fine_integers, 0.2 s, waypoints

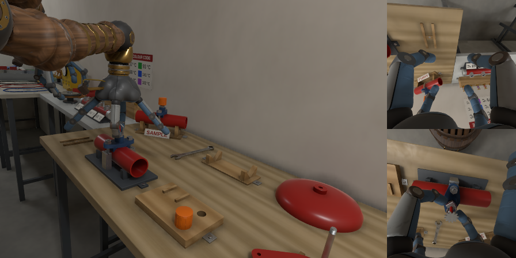R 530 45 996, 0 0 -100, 59 81 0, 35, tips 0 -27 163, 146 0 158, 0 27 162, -144 0 159. L 500 406 1086, 39 15 -91, -70 69 -19, 110, tips 0 65 179, 64 0 179, 0 -65 179, -65 0 178. Base. Camera 199 -593 1238, 69 67 -29, 71 -69 9
53031,4532,99577,9701,29842,-45,3509,0,-2720,16322,14574,6,15755,30,2749,16241,-14397,-4,15946,49953,40586,108650,-10966,24769,-328,10963,0,6465,17876,6439,23,17855,-3,-6458,17857,-6458,32,17847,0,0,0

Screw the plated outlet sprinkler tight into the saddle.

53044,4540,99604,3557,31182,-37,3514,0,-2711,16321,14582,6,15747,30,2762,16235,-14648,-4,15702,49955,40572,108652,-10962,24767,-314,11017,0,6442,17875,6454,23,17856,-3,-6493,17861,-6494,32,17851,-14,-1,-1
